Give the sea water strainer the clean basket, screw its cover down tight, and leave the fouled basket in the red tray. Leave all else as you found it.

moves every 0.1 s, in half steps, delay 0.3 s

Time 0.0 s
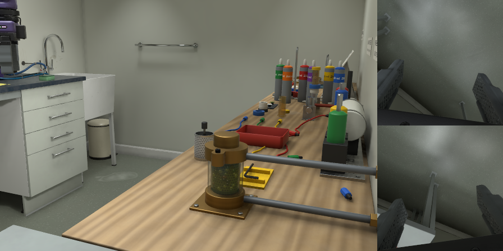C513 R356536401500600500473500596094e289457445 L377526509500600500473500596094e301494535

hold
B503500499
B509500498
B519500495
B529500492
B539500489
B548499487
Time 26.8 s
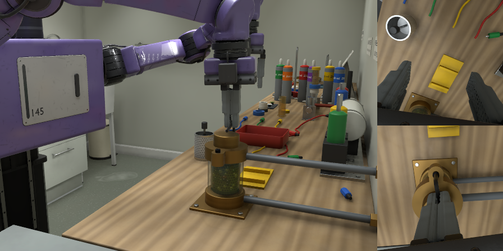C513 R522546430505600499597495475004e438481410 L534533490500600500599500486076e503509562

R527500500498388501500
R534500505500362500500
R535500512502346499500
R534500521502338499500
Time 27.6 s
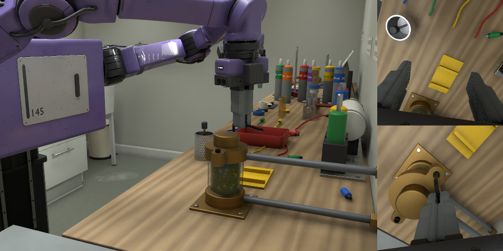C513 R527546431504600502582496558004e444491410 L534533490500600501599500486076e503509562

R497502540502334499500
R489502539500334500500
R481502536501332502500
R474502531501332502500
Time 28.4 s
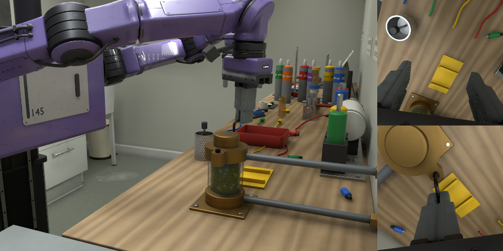C513 R528546442497600503430496572004e449502419 L534533490500600500599500486076e503509562

R461500492501334502500e492512436
R463500485500334500500e493520434
R466500476500332500500e496528437
R472500471498332501500e495538443
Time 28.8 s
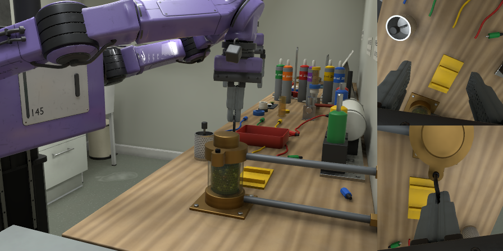C513 R523546444496600500400496493004e449502412 L534533490500600500599500486076e503509562

R480500465500334503500e496546450
R488500462498338501500
R495500464498356501500
R501500470498380501500
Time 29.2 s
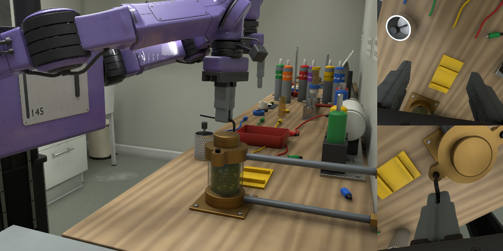C513 R518546441498600497441496419004e447505402 L534533490500600500599500486076e503509562

R501494480498420501500
R501488489498458501500
R499486498500502500500e500494503
R497488508499538498500e502484509
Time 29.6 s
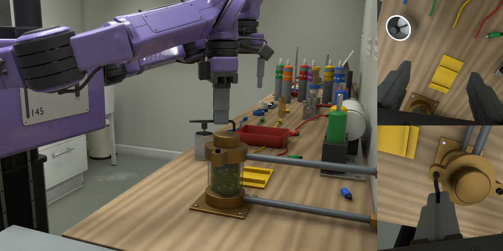C513 R517546436501600496515496401004e447512396 L534533490500600500599500486076e503509562

R496494520500582500500e500472516
R499498530500616500500e500460524
R505498533500642500500e502452536
R510498536500652500500e503454546
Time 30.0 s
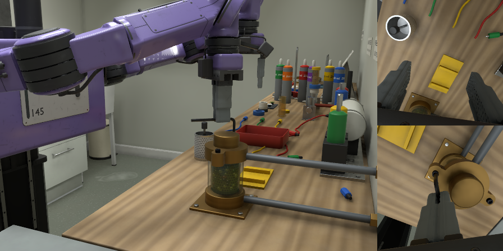C513 R517544435501600495526495404004e447512396 L534533490500600500599500486076e503509562

R518498532500658500500e503458553
R524500527500660500500e506468559
R530500522500660500500e506474561
R534500515499660498500e503482561
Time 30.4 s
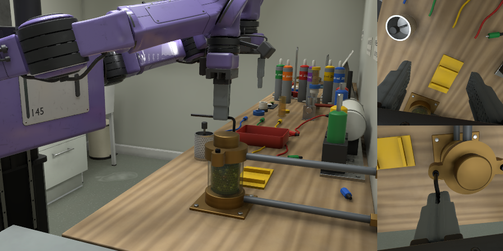C513 R517544440498600496463495407004e447506401 L534533490500600500599500486076e503509562

R536498508499660498500e506490561
R538498501499660498500e504500560
R536498493500660500500e505506554
R534498487500660500500e505510546
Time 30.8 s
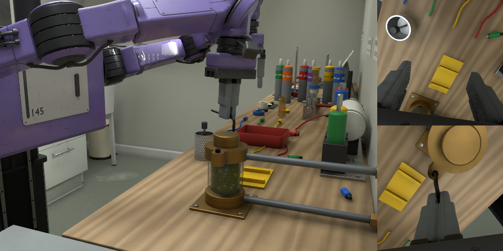C513 R521544443495600499407495464004e448501410 L534533490500600501599500486076e503509562

R530498479500660500500e504508531
R527498474499660498500e500506516
R521498469499660498500
R514498464500660500500
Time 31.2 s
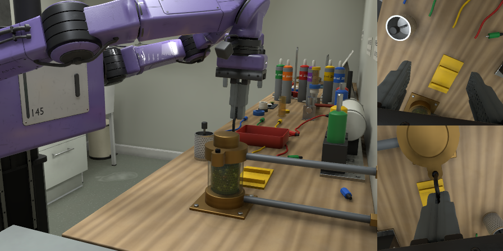C513 R526544443495600503411495545004e449501418 L534533490500600500599500486076e503509562

R506498461500660500500
R497500460500660500500
R490500464500660500500
R481500466500660500500e471446451
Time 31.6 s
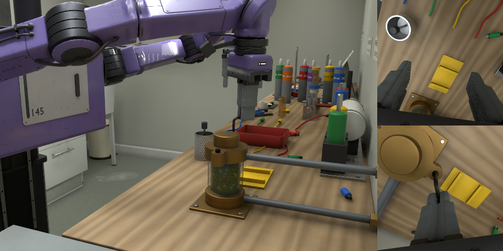C513 R530544439499600504473496596004e449501419 L534533490500600500599500486076e503509562

R475500471502660499500
R469500477502660499500
R466500482502660499500
R464500489501654502500e464442502
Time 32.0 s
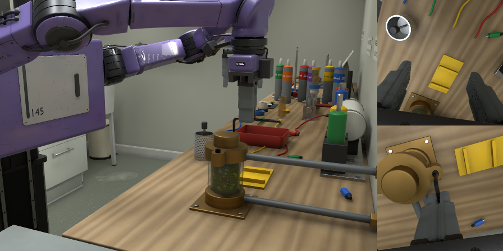C513 R529544433503600503552496585004e446495413 L534533490500600500599500486076e503509562

R469500495501630502500e473454508
R475502498501598502500e479468510
R486504499500560500500e488482508
R492506499500532500500 L500500500
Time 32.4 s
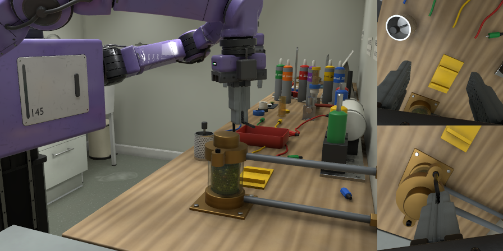C513 R525544430505600500598495520004e440485410 L534533490500600500599500486076e503509562

R497508500
R498510501
R500508500
hold
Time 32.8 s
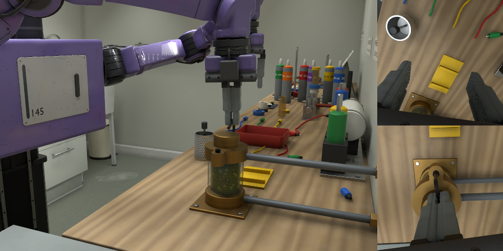C513 R522544430505600499597495477004e438481411 L534533490500600500599500486076e503509562

hold
hold
R507500499500466500500
R516500500500430500500
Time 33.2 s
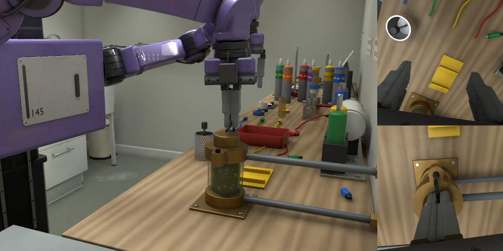C513 R522546430505600499597495475004e438481411 L534533490500600500599500486076e503509562

R525500502500388500500
R532500506500362500500
R535500512500346497500e536560495
R534500521500338497500e538566507
R529500528502334499500e536568519
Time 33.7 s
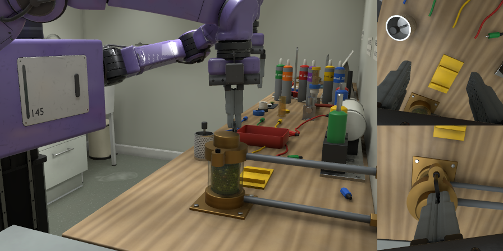C513 R523545430504600500600496501004e440484410 L534533490500600500599500486076e503509562

R523500533502334499500e535564534
R514502538503334500500
R506502540502334499500
R499502541502332499500
